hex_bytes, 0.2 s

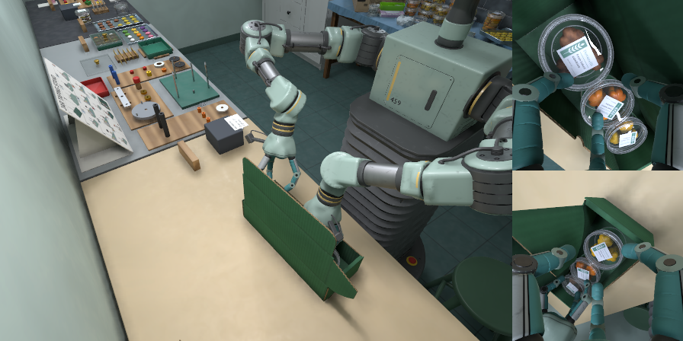R 36 664 595, -16 91 -39, 75 37 55, 68, tips 0 -40 145, 37 21 146, -37 21 146. L 134 727 447, -19 97 -15, -76 -24 -61, 70, tips 0 43 145, 37 -21 145, -37 -21 145. Base. Camera 805, -1 72 70, 100 2 0

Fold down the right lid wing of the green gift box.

79970E88080080080083D8008008008008008008008008008048018028008008007D3800800800800800800800800800800800800
